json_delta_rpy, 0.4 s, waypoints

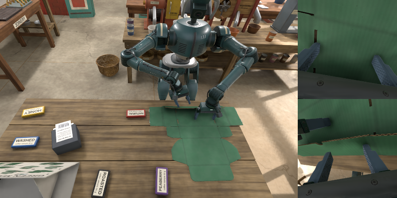R 471 -73 66, 14 45 -88, 0 -89 -46, 62. L 541 60 15, 1 0 -100, 0 -100 0, 106. Base. Camera 1143 -340 828, -68 5 -73, 2 100 5

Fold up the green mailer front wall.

{"right": {"position": {"x": 18.0, "y": -0.1, "z": -23.0}, "rotation": {"roll": 0.9, "pitch": -0.2, "yaw": -0.1}}, "left": {"position": {"x": -5.7, "y": 0.6, "z": -15.6}, "rotation": {"roll": -0.3, "pitch": 1.2, "yaw": 0.0}}, "base": {"forward": -0.1, "left": 0.0, "turn_left": 0.0}}
